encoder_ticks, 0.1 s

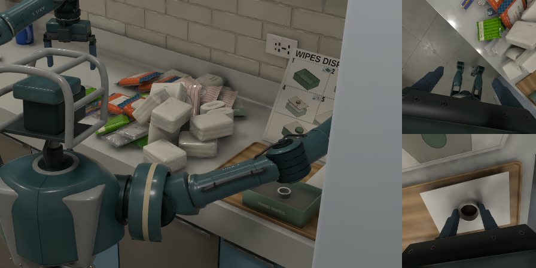R joints -12 113 0 56 -65 92 -2, 344 -684 41, 0 -1 -100, -48 -88 1, 44. L joints 154 4 -135 56 -22 106 -146, 439 87 283, 0 0 -100, 0 -100 0, 110. Torso joints 248. Base. Camera -1127 -458 943, 87 10 -47, 13 -99 2
1910,3330,2051,2691,1308,3093,2029,44,3797,2099,508,2684,1797,3257,387,110,248,0,0,2048

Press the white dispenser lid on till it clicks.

1972,3358,2035,2703,1311,3143,2038,34,3798,2099,508,2685,1797,3257,387,110,248,0,0,2048
